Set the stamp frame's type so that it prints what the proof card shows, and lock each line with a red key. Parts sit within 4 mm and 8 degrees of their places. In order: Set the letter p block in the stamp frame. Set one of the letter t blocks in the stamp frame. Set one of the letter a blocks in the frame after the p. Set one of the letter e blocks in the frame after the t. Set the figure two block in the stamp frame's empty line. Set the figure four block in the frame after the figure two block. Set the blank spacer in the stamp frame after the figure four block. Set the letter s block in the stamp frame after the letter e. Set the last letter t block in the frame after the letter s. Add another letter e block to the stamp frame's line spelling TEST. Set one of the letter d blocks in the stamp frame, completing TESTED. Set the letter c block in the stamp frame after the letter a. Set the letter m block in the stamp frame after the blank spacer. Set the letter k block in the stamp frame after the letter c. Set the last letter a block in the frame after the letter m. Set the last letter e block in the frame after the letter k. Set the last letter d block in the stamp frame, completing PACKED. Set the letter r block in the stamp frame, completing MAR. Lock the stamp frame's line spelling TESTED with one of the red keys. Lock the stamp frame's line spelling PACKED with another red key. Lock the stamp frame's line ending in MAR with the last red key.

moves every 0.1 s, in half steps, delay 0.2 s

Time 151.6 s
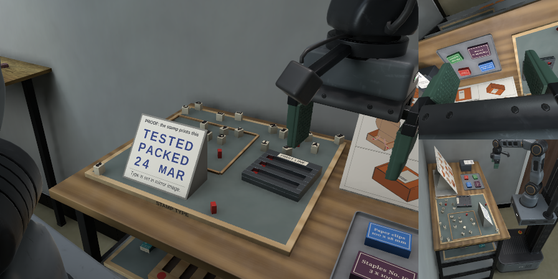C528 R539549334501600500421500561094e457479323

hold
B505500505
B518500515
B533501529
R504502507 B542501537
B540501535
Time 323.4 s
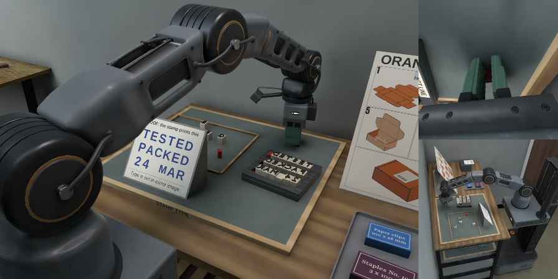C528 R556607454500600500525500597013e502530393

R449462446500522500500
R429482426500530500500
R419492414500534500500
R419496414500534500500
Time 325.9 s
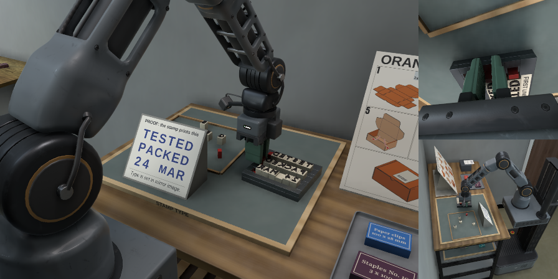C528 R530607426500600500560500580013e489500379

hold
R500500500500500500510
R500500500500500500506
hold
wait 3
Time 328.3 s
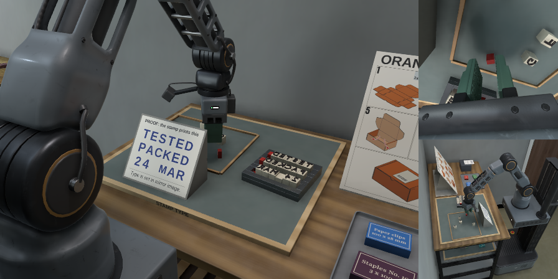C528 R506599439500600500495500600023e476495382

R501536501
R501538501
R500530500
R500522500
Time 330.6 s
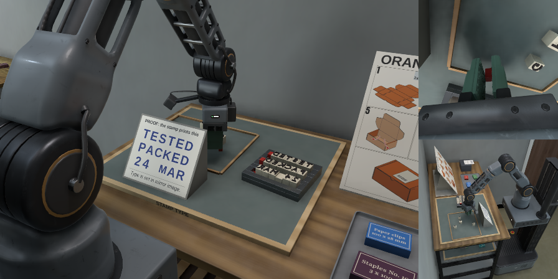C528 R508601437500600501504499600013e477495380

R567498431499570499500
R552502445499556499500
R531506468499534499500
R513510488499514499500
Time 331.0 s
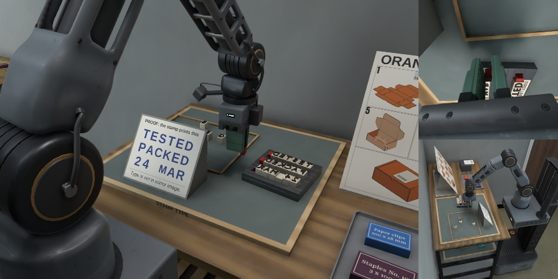C528 R522598422500600500551500586013e482493373

R504510498
R500504500500500500500
hold
hold
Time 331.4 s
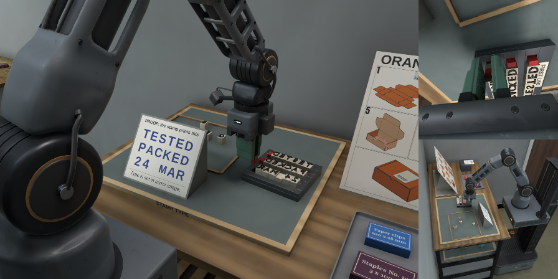C528 R525600420500600500560500580013e483493373

R499508501
R500516500
R503518500
R505516497
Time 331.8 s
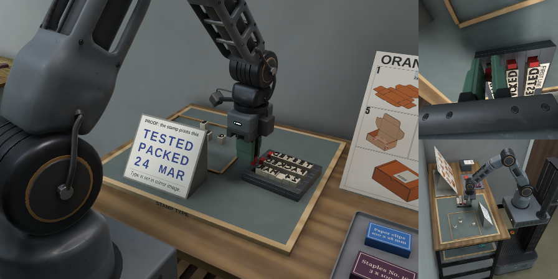C528 R524602420500600500560500580013e484494374

R504514498
R501514499
R500512500
R500512500
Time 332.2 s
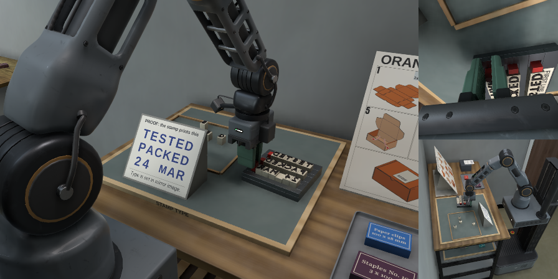C528 R525605419500600500560500580013e486495375

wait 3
R500500500500500500510
R500500500500500500506
hold
hold
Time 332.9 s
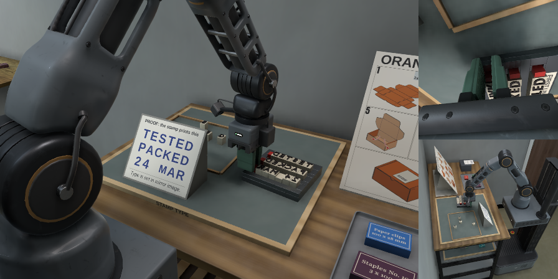C528 R525606419500600500560500580013e486496376

hold
hold
R500492500
R500478500
R502454504
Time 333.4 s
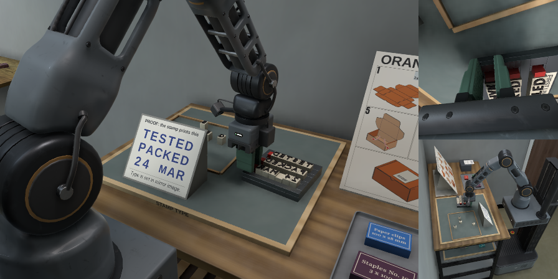C528 R525606419500600500560500580019e486496375

R503426511
R506406524500500500540
R508400536500500500540
R509410541500500500540
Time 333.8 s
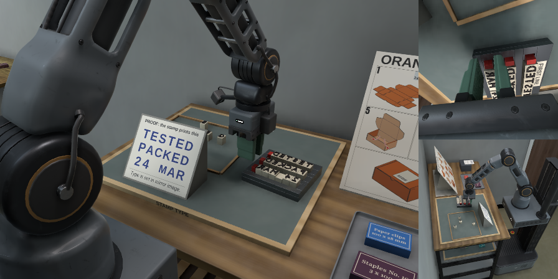C528 R526594421500600500560500580019e481491371

R509428535500500500540
R506452524500500500540
R503478511500500500540
R502494504501500501540
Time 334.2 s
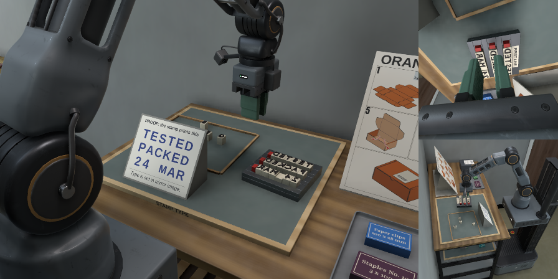C528 R527576429500600500560500580019e479490370

R501500501501500501540
R500500500500500500540
R500500500500500500540
R500500500500500500540
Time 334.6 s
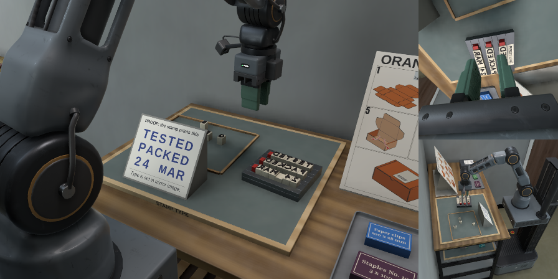C528 R528575429500600501560500580036e479490370

R500500500500500500540
R500500500500500500536
hold
hold
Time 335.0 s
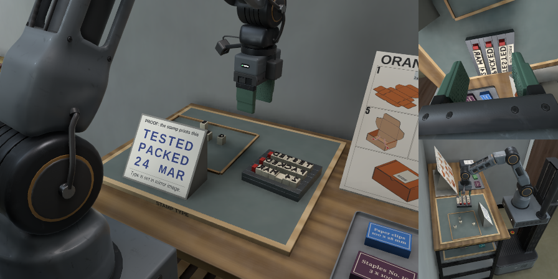C528 R528575429500600501560500580072e479490370

hold
hold
hold
hold
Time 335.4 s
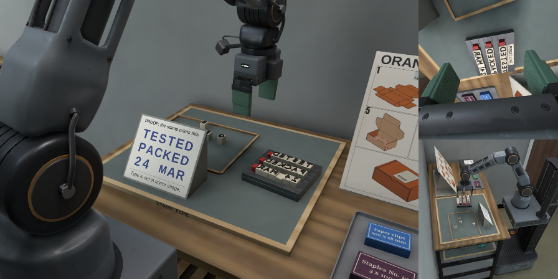C528 R528575429500600501560500580094e479490370

hold
hold
hold
hold
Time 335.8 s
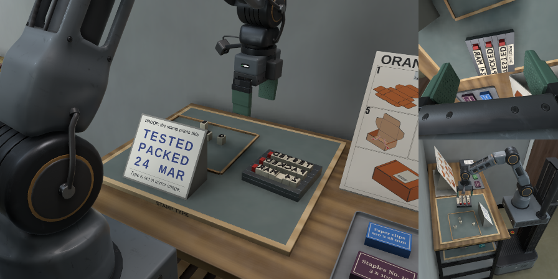C528 R528575429500600501560500580094e479490370

hold
hold
hold
hold
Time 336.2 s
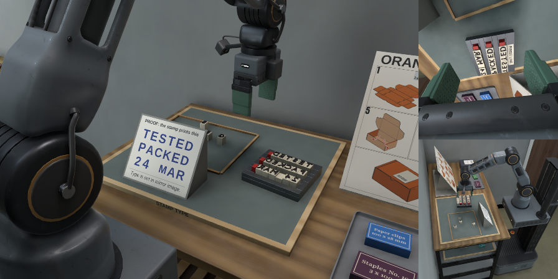C528 R528575429500600501560500580094e479490370

done
